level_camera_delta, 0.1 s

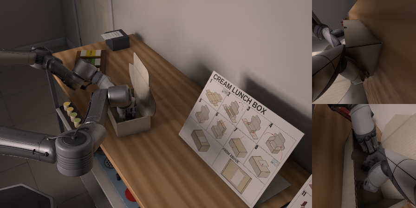R -126 902 1079, 1 100 0, 15 0 99, 38, tips 14 24 133, 24 77 135, 6 80 135, -11 82 131. L -131 887 1211, 75 58 32, -39 -1 92, 9, tips 16 -37 133, 25 -63 134, 6 -63 132, -11 -64 131. Base. Camera 920, 0 60 80, 100 0 0

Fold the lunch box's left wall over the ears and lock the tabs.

R501512500499500501504t500499501i500503501m500501501 L504504503501504494491t504465483i497516493m500504498r500500500 B500500500
